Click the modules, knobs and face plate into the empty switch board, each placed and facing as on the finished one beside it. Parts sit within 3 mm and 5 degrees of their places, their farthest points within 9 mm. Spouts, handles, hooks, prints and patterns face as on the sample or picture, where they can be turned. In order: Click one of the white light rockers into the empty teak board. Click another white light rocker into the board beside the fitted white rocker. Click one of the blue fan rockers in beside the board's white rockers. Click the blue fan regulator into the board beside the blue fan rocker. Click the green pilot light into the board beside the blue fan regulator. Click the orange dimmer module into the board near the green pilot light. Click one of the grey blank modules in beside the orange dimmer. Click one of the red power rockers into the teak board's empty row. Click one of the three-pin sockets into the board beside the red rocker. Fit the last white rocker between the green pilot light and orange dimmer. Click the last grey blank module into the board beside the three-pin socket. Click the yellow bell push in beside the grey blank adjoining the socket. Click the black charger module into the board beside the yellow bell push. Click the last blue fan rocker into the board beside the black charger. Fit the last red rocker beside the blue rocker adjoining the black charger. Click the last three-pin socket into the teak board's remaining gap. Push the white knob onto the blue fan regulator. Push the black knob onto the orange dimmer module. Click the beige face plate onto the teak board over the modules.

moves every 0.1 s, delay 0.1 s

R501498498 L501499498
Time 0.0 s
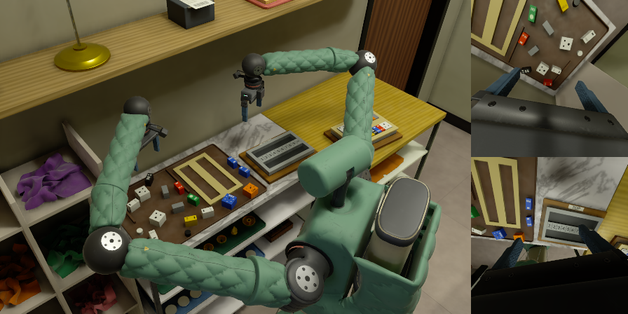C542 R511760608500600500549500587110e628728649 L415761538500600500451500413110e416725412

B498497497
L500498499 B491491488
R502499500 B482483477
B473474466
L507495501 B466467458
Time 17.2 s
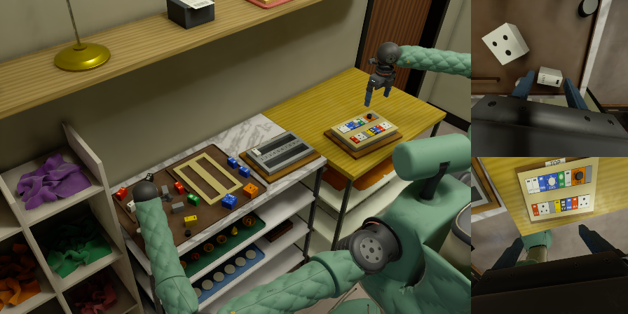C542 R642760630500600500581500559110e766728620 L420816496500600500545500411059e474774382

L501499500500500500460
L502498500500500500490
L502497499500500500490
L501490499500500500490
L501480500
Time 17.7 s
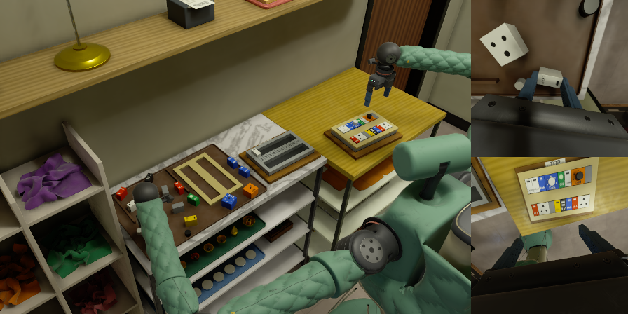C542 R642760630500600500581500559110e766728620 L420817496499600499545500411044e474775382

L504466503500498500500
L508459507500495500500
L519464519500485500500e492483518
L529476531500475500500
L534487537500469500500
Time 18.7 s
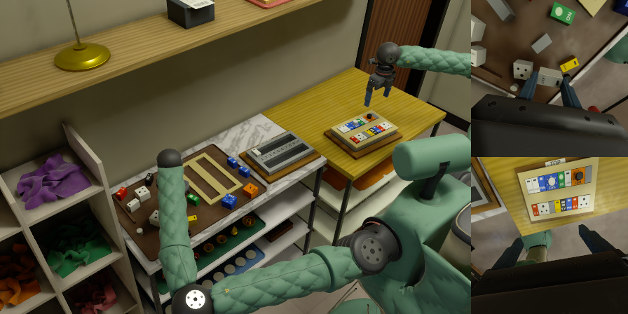C542 R642760630500600500581500559110e766728620 L441799519500600499591500460044e468763398

L535499537501468500500
L535498537500467500500
L535498537500467500500
L534499537500468500500e493482538
L534498536501468500500e495480539
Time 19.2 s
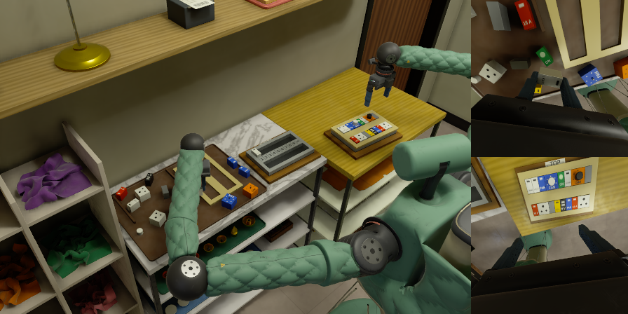C542 R642760630500600500581500559110e766728620 L459799539500600499598500518044e463754414

L534498536501468500500e496481540
L534498536501468500500e498481542
L534498536500468500500e499481545
L534498537500467500500e500481546
L534498537500467500500e501483547
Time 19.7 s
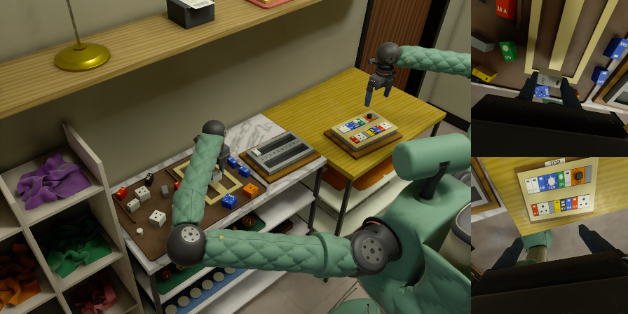C542 R642760630500600500581500559110e766728620 L475799557500600499576500565044e462744434

L534498537501467500500e504482548
L534499536501468500500e506482547
L534498536501468500500e507484547
L534498536500467500500e509484549
L534498537500467500500e511484549
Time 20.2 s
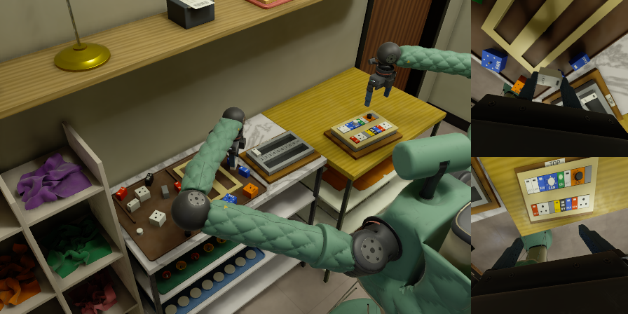C542 R642760631500600500581500559110e766728620 L495799579500600500520500598044e464733456

L533499537501468500500e514483549
L533499535501468500500
L532499534501469500500
L530501531500473499500
L526503528500478499500
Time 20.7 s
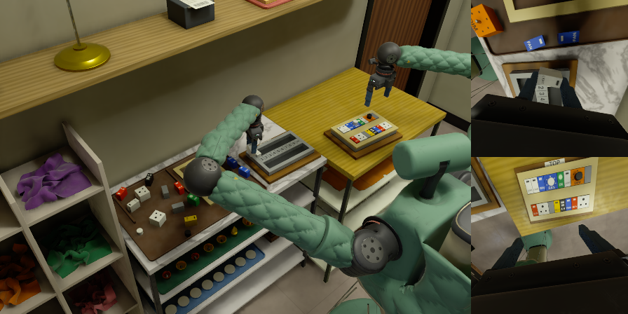C542 R643760631500600500581500559110e766728620 L511799597500600500467500594044e472724480

L519505521501486500500
L512506512501494500500
L505503504
L501500500
L500499499
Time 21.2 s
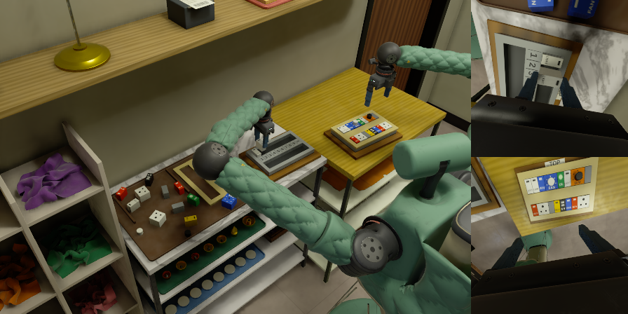C542 R642760631500600500581500559110e766728620 L522802609500600500442500581044e477722492

hold
hold
hold
L499499497
L498499497
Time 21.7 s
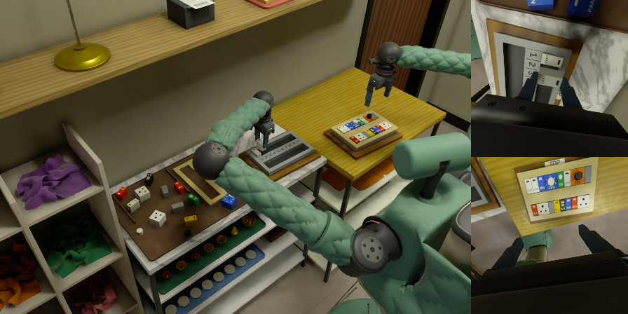C542 R643760631500600500581500559110e766728620 L522802610501600500442500581044e477722493

hold
hold
hold
L500500498
L500501498499499501500
L500504498e503500509
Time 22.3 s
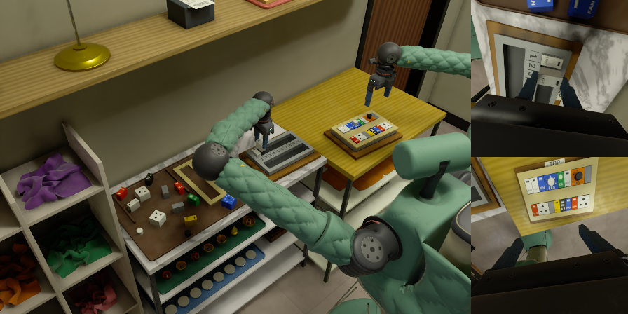C542 R643760631500600500581500559110e766728620 L521802609500600500442500581044e477722492

L500507499
L500510499
L500513498
L499514498
L499515499
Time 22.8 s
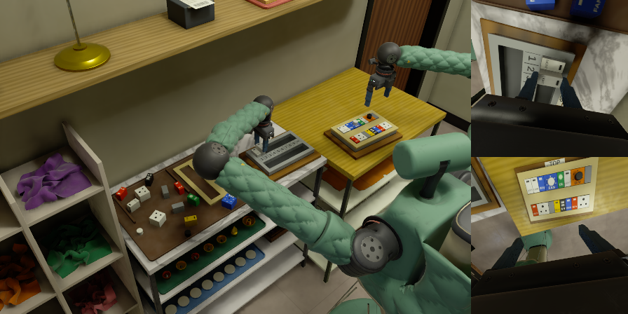C542 R642760631500600500581500559110e766728620 L521808609500600499441500581044e477723494

L500516499
L500518498
L500519498
L500522498
hold
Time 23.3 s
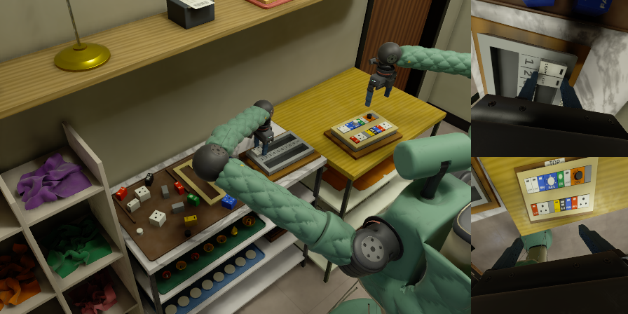C542 R643760630500600500581500559110e766727620 L521812609499600500441499581044e476726495

L500518498
L500510498
L500502498
L500500498
hold
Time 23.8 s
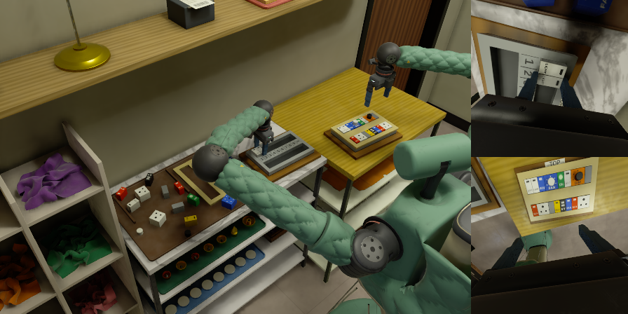C542 R642761631500600500581500559110e766728620 L521812609500600500441500581044e476726495

hold
hold
L500499498500500500512
hold
hold
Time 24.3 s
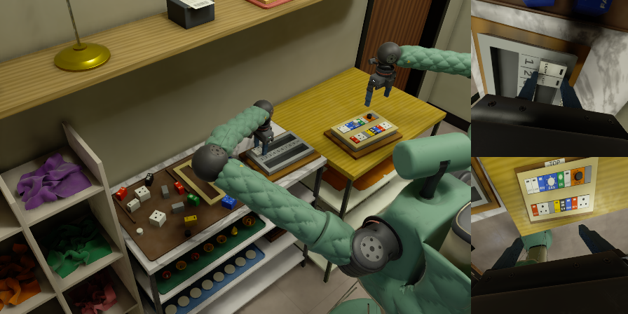C542 R643760631500600500581500559110e766728620 L521812609500600500441500581044e476726494

hold
L500498499
L500492499
L500485498500500500503
L497476494500498500500e503491497
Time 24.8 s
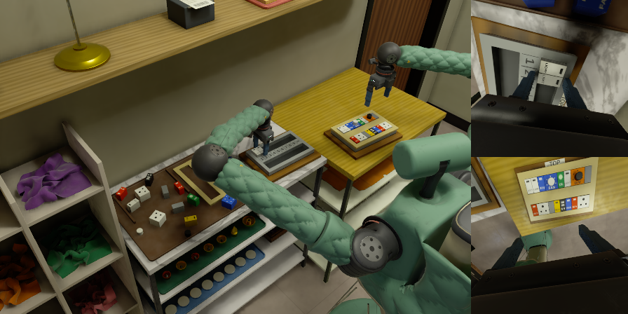C542 R642760631500600500581500559110e766728620 L521810609500600500441500581059e476725494

L492472487500496500500
L483475474500493500500
L475484462500491500500
L469493455500489500500
L470502455500489500500e488507458
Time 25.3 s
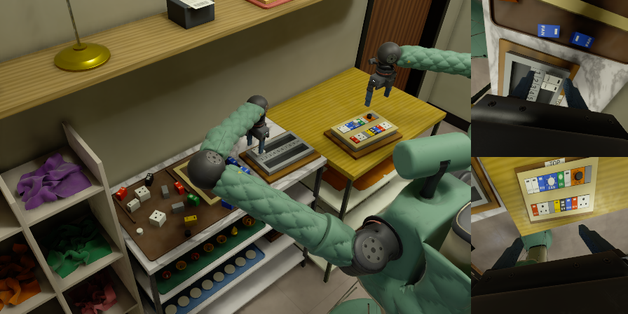C542 R643760631500600500581500559110e766727620 L513800597499600500432500574059e474721481

L476510464500491500500e491509469
L483516474499492500500e492511481
L491516485499495500500e494510494
L495514493500497500500e496509501
L499507497e499505505
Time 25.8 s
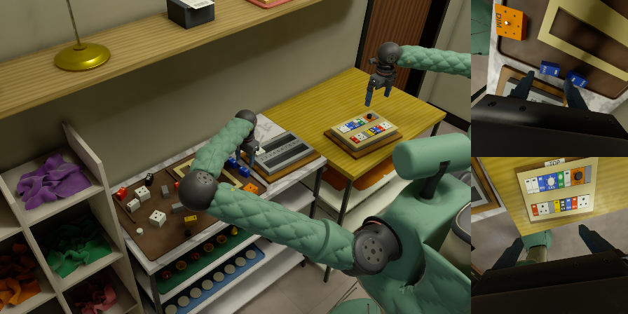C542 R643760631500600500581500559110e766728620 L503807583500600500423500563059e469725464

L500502498
hold
hold
L500508499
L501516499
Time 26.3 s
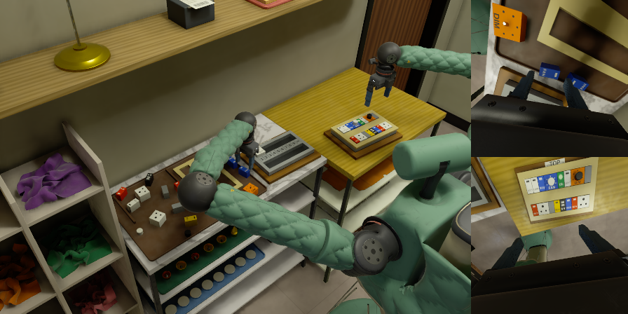C542 R643760631500600500581500559110e766728620 L503808582500600500422500563059e468726464

L500519499
L500516499
L500510498
L500504498500500500460
L500501499500500500460
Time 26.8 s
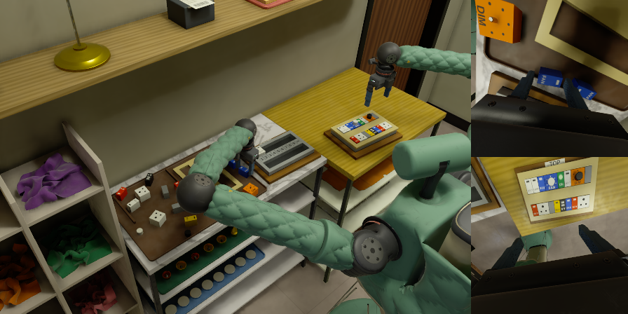C542 R642760631500600500581500559110e766728620 L503816582500600500422500563059e467729465

L500499499500500500460
L500499499500500500460
L499498499500500500490
L499491499500500500490
L500482499500500500490
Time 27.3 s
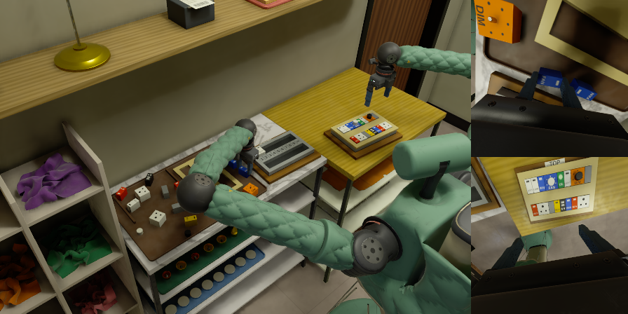C542 R643760631500600500581500559110e766728620 L503817582500600499422500563044e467729466

L502469500e504489501
L505462504500502500500e506486504
L515463519500506500500e510485523
L527475535500510500500e514487543
L534487545500512500500e516491555
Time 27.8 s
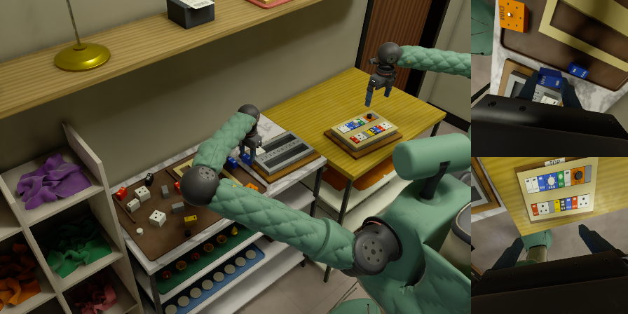C542 R643760630500600500581500559110e766728620 L508801588500600499426500567044e470723468

L535495546500512500500e516497557
L532501540501510499500e515501552
L526503532501508499500
L517505521501506500500
L510505512
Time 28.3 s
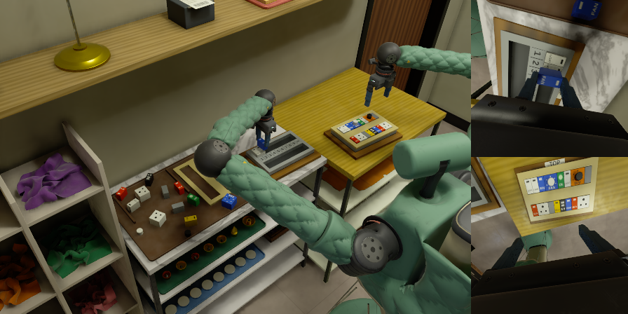C542 R642760631500600500581500559110e766728620 L524800610500600499440501580044e478720493

L505503505
hold
hold
L500499498500501500500
hold
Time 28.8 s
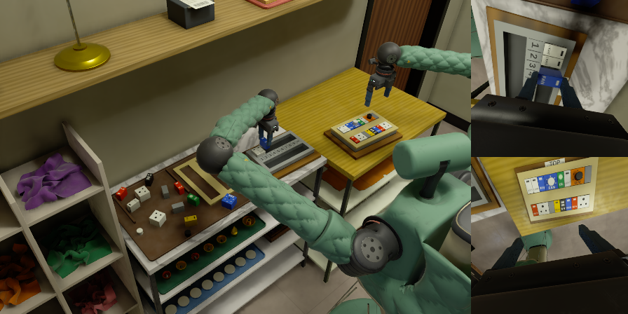C542 R643760631500600500581500559110e766728620 L526802612500600500441500581044e480720497

hold
L499500499
L499503499
L500506499501499500500
L500507498
L500510498
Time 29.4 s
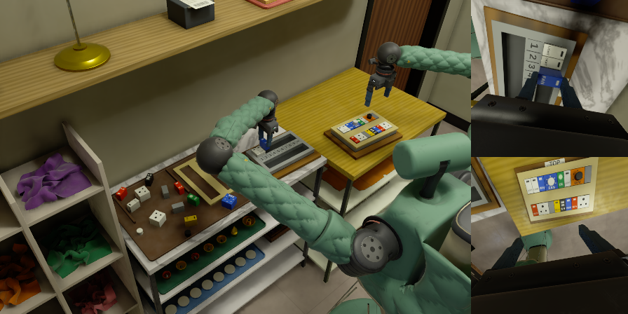C542 R643760631500600500581500559110e766728620 L526803612500600500441500581044e479721497

L500513499
L500514499
L500514499
L499515498
L499518498
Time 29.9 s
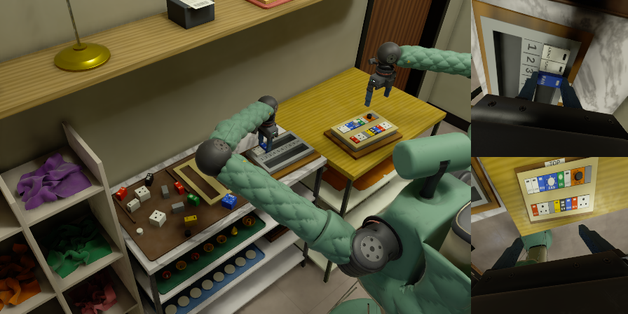C542 R643760631500600500581500559110e766728620 L526810612500600500441500581044e478724499

L499519498
L499519498
L499520498
L499519498
L499511498
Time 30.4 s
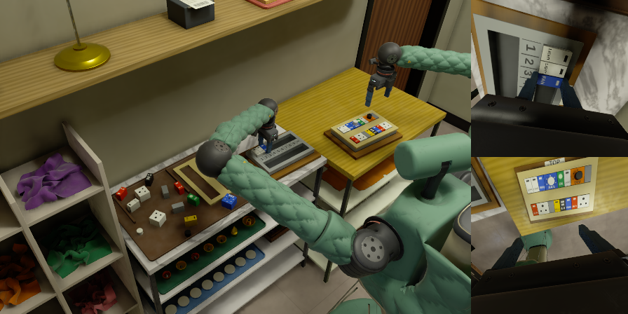C542 R643760630500600500581500559110e766727620 L526812612499600501441499581044e478726500

L499502498
L499500498
hold
hold
hold
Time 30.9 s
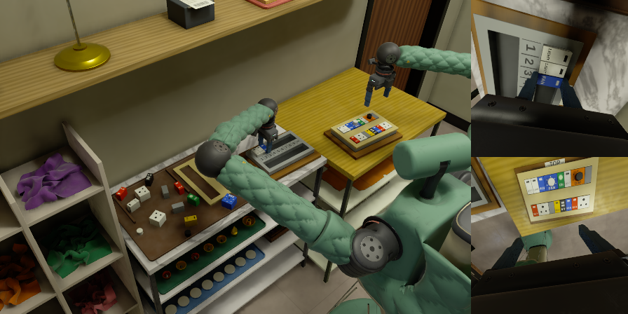C542 R642760631500600500581500559110e766728620 L526812612500600500441499581044e478725499

L499500498499500500512
hold
hold
hold
L500497499
